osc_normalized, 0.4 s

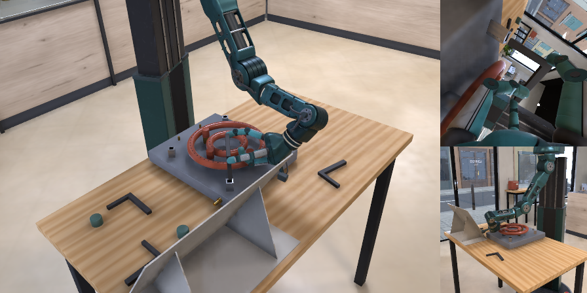R 266 -324 126, -91 -36 -20, -19 -7 98, 90, tips 0 19 123, 61 35 154, -61 35 154. Base. Camera 584 -1194 809, -31 76 -57, 94 35 -5

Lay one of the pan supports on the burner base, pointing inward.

[0.005, -0.013, -0.037, -0.039, 0.033, -0.021, -0.02, 0.000, 0.000, 0.000, 0.000, 0.000, 0.000, 0.000, 0.000, 0.000, 0.000, 0.000, 0.000]
